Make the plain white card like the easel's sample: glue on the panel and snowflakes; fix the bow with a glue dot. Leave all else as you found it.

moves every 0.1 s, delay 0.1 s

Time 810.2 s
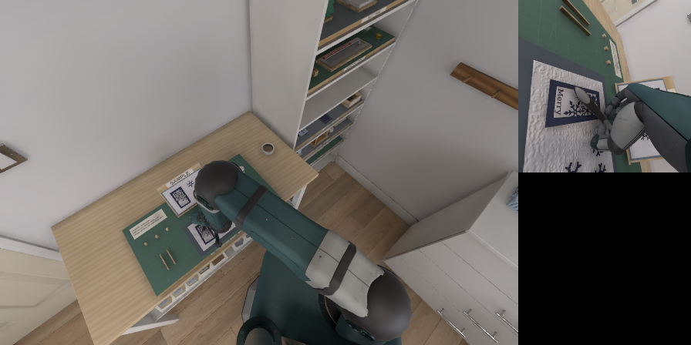C560 R442737332506593535402500518010t517529607i517565608m506543574e481599302

Rt501502500i501495500
Rt501502500i501495500
Rt500502500i500495500
Rt499503500i500495500
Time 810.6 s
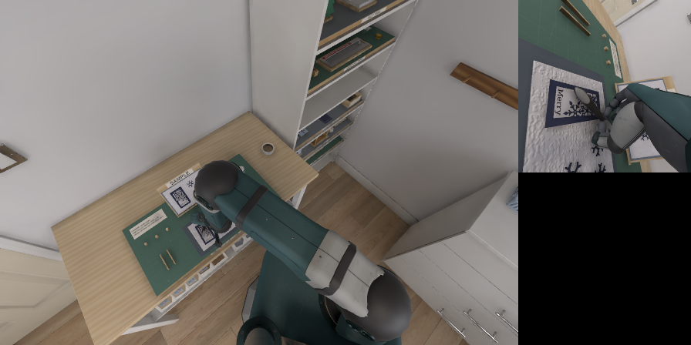C560 R442737332506593535402500518004t518532607i518559608m506543574e481599302

Rt499503500i500495500
Rt500503499i501495500
Rt501501499i501498499
Rt501507496i501494496m500500497
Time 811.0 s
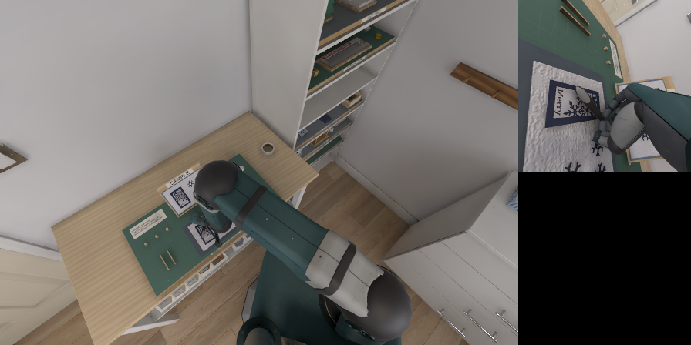C560 R442737332506593535402500518001t517534607i519556608m506543574e481599302

Rt502512493i502490493
Rt501513493i502489493m500500497
Rt501509496i502490495m500500497
Rt501510496i501490495m500500497
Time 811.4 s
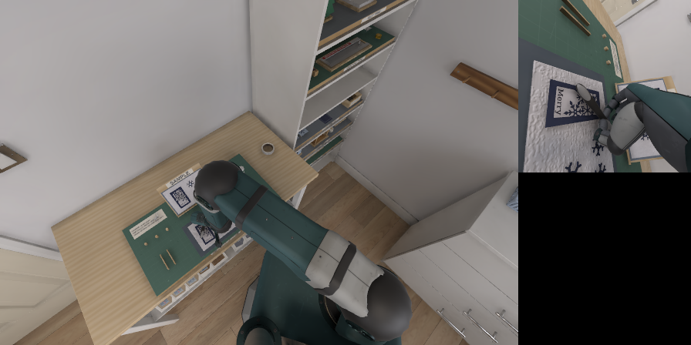C560 R442737332507593535402500518000t518536605i520555607m506543571e481599302

Rt501508497i500491496m500500497
Rt501510495i499490494m500500497
Rt502512494i500488493m500500497
R500496500m500500497
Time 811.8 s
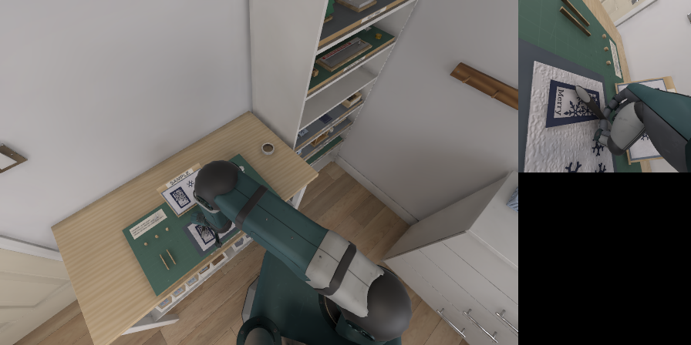C560 R442737332506593535402500518000t517536606i520555607m507544567e481599303

R500491500m500500497
R500486501t502508496i501491495m500500497
R500484501t501504498i500495497m500501498
R501488500
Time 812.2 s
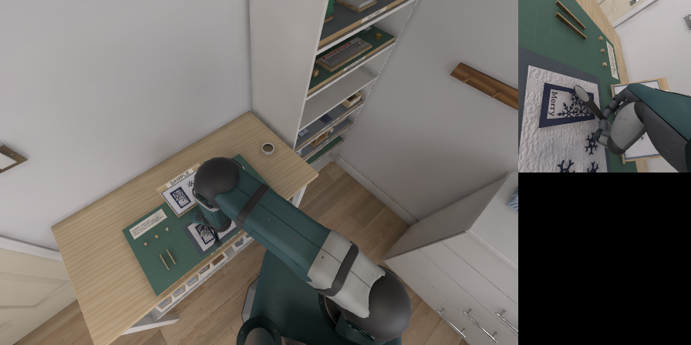C560 R442733332506593535402500518000t518536606i519554608m507544564e481596302

R500494500i501495497m500501499
R500498500
hold
hold
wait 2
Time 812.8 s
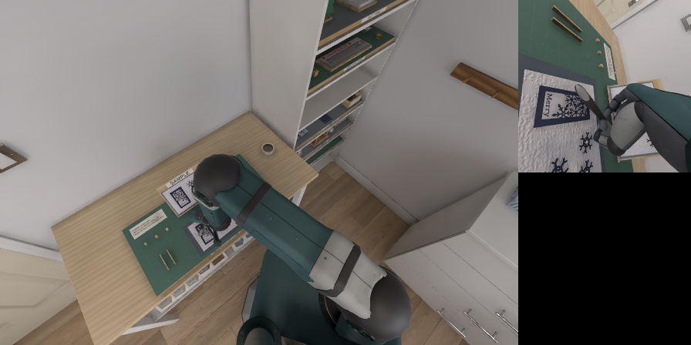C560 R442730332507593535402500518000t518535606i519555608m507545562e482593302

hold
R500498498498503502500
R499497497496506504500
R498495495494509506500
R497495493492512508500
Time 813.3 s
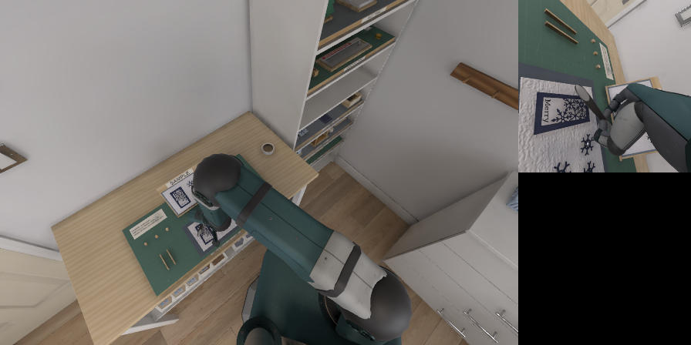C560 R442729331505595531403497524000t518535606i519555608m507545562e482592301

R497494493491513509500
R498494493491512508500
R498494493491512508500
R498495492491512509500
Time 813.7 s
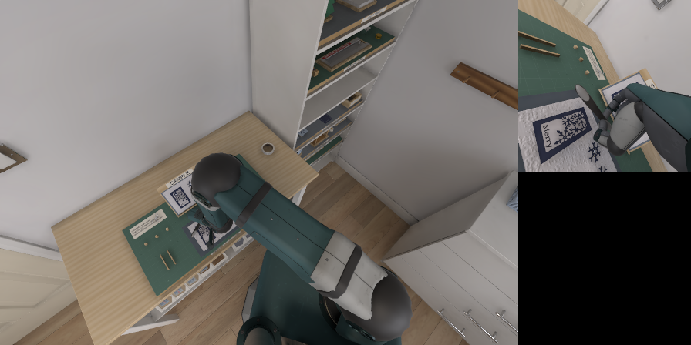C560 R440727327497598518410490543000t518535606i519555608m507545562e482591301

R498495492491512509500
R497495493490512509500
R498495493490512508500
R498495492490511508500
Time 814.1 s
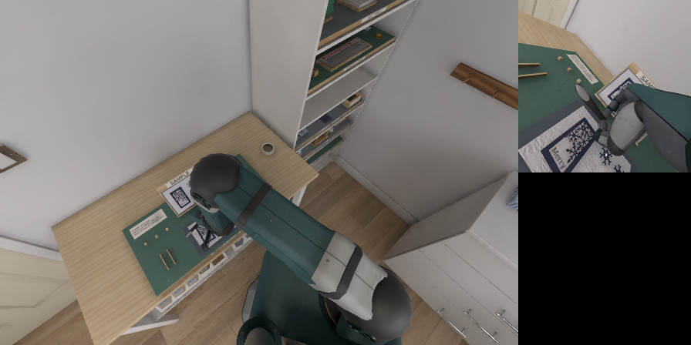C560 R439724324486599505422486560000t518535606i519555608m507545562e482589300

R498495492490511509500
R498495493491511509500
R499497493490511509500
R499498493490511509500
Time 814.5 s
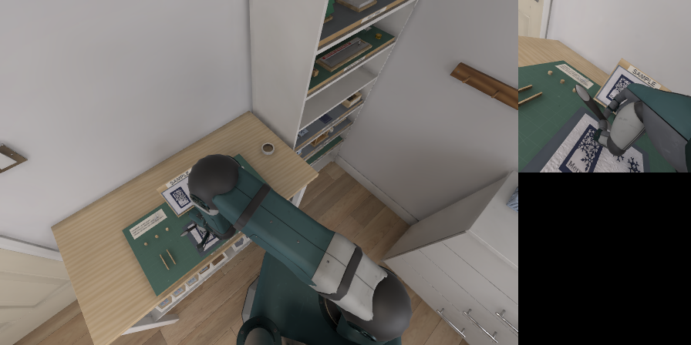C560 R438722320473596494435486575000t518535606i519555608m507545562e481589299

R498500493491510508500
R498501493491509507500
R499502493491509507500
R499502493491509508500
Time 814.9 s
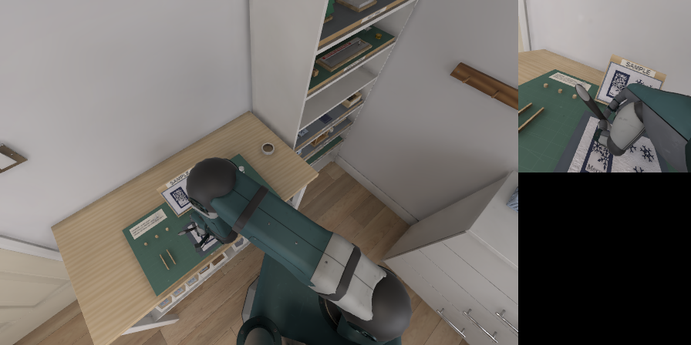C560 R436722317462591487447490585000t518535606i519555608m507545562e480590298

R499503493491509508500
R499503493492508507500
R499503495493506505500
R499502497495505504500
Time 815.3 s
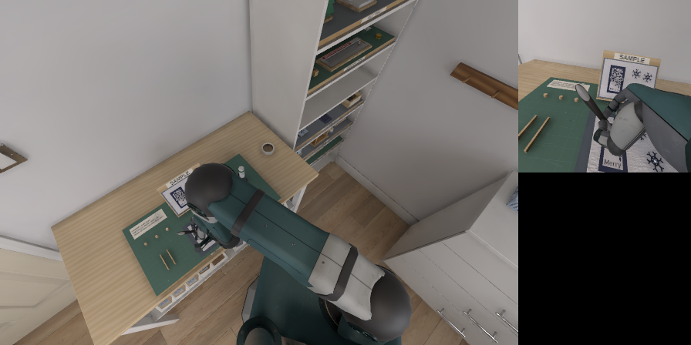C560 R435723313449584481461497592000t518535606i519555608m507545562e479593297

R499501498497503503500
hold
R500500499
hold
Rt501504499i501494496
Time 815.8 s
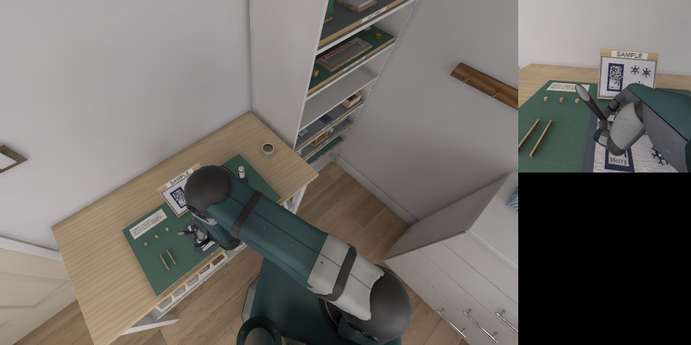C560 R435723313445581480465500594000t518535606i519555608m507545562e478595297

hold
R501500500
R501503501
R501507501499501500500
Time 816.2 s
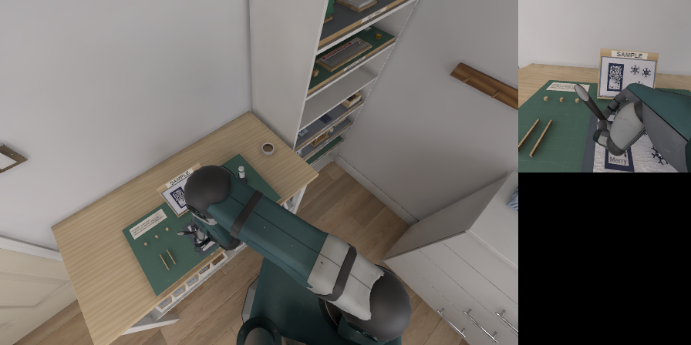C560 R435723313445581480465500594000t518534606i519554607m507545562e478595297

R500507501
R500504501
hold
R501499500
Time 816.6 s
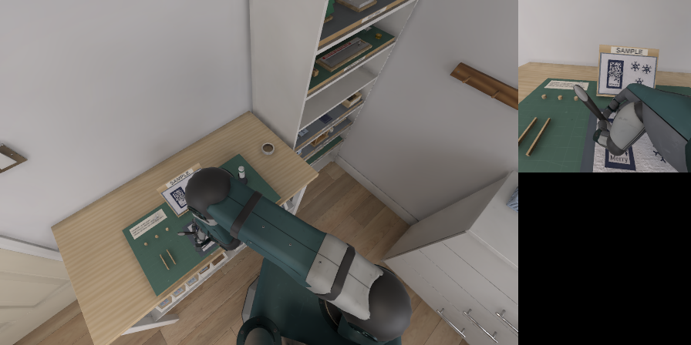C560 R435726313445581479466500594000t518534607i519554607m507545562e478597297

R500491500
R500483500
R500486500
hold
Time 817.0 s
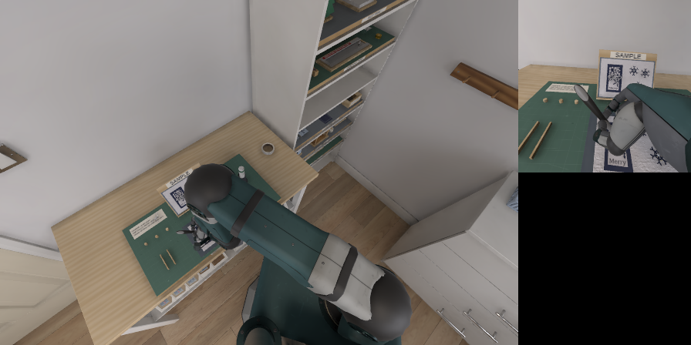C560 R435722313445581480466500594000t518534607i519554607m507545562e478593297

hold
hold
hold
hold
hold
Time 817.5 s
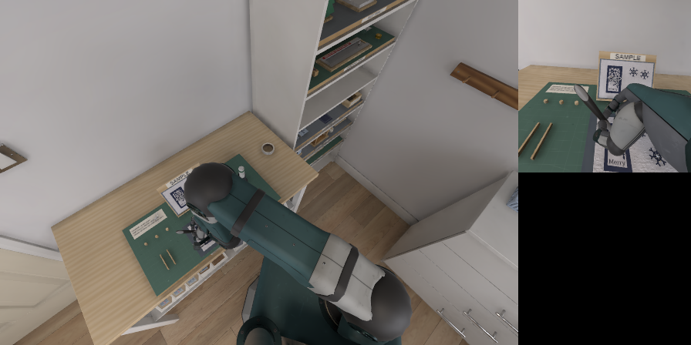C560 R435721313445581479466500594000t518534607i519554607m507545562e479592297

hold
hold
R500506500
R500512500
R499512500
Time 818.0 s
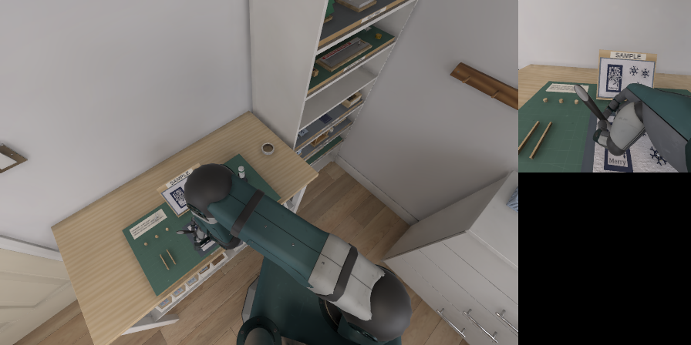C560 R435723313445581479465500594000t518534607i519554607m507545562e478593297

R500509500
R500505500
R501503500
R501502500
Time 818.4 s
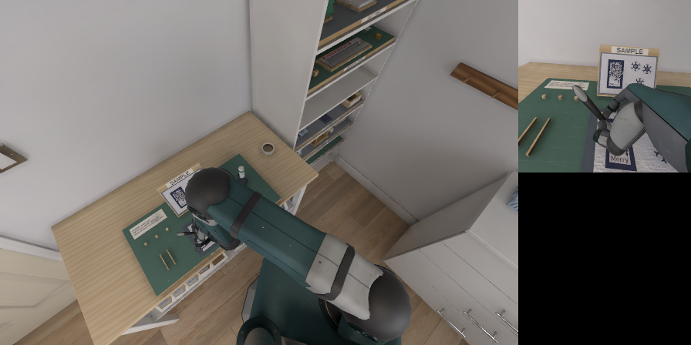C560 R435726313445581479465500594000t518534607i519554607m507545562e478597297

hold
hold
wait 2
R498500500
R495500501
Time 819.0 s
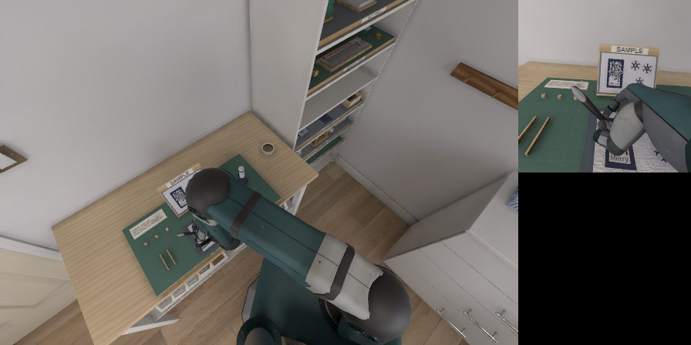C560 R435727313445581479465500594000t518534607i519554607m507545562e478598297

R494500501
R495500501501499500500
hold
hold
